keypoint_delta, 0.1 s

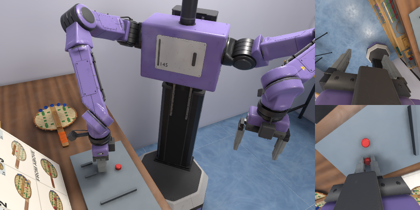R -150 686 589, 0 100 0, 18 0 -98, 20. L 305 487 499, 0 100 0, -95 0 31, 94. Base. Camera 712, 4 58 82, 100 -6 0

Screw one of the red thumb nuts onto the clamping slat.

R500478500504500480496500519 L500500500 B500500500
